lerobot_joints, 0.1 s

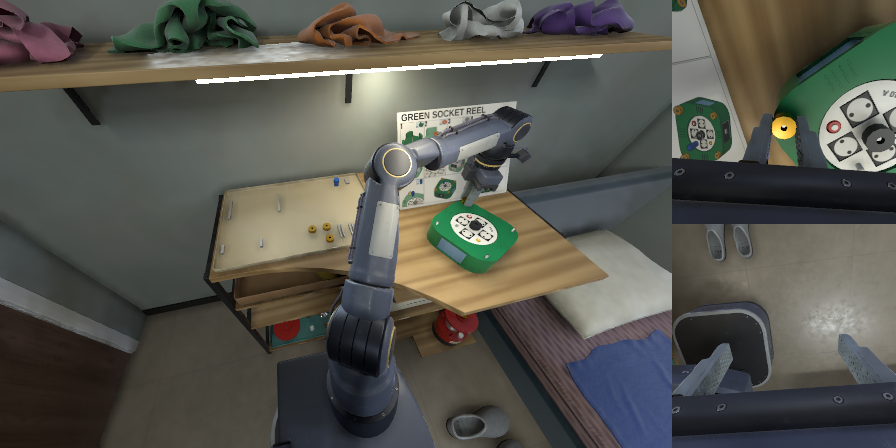R joints -12 -5 -24 109 -23 72 -5, 329 -348 842, 0 0 -100, 0 -100 0, 110. L joints 56 38 62 56 -54 98 -25, 484 510 860, 1 0 -100, -25 -97 0, 23. Torso joints 295. Base. Head 78 47. Camera -12 79 1309, 14 67 -73, 98 -20 0
{"right_j1.pos": -12.4, "right_j2.pos": -4.9, "right_j3.pos": -24.0, "right_j4.pos": 109.4, "right_j5.pos": -22.7, "right_j6.pos": 72.3, "right_j7.pos": -5.0, "right_grip.pos": 100, "left_j1.pos": 55.6, "left_j2.pos": 38.0, "left_j3.pos": 62.3, "left_j4.pos": 56.3, "left_j5.pos": -53.8, "left_j6.pos": 98.0, "left_j7.pos": -24.8, "left_grip.pos": 21, "t1.pos": 295.2, "forward.pos": 0.0, "left.pos": 0.0, "turn_left.pos": 0.0, "pan.pos": 78.5, "tilt.pos": 47.0}

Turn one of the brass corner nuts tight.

{"right_j1.pos": -12.4, "right_j2.pos": -4.9, "right_j3.pos": -24.0, "right_j4.pos": 109.5, "right_j5.pos": -22.7, "right_j6.pos": 72.2, "right_j7.pos": -5.1, "right_grip.pos": 100, "left_j1.pos": 57.0, "left_j2.pos": 39.1, "left_j3.pos": 65.7, "left_j4.pos": 57.1, "left_j5.pos": -56.3, "left_j6.pos": 98.5, "left_j7.pos": -51.1, "left_grip.pos": 0, "t1.pos": 295.8, "forward.pos": 0.1, "left.pos": 0.0, "turn_left.pos": 0.0, "pan.pos": 78.4, "tilt.pos": 47.0}
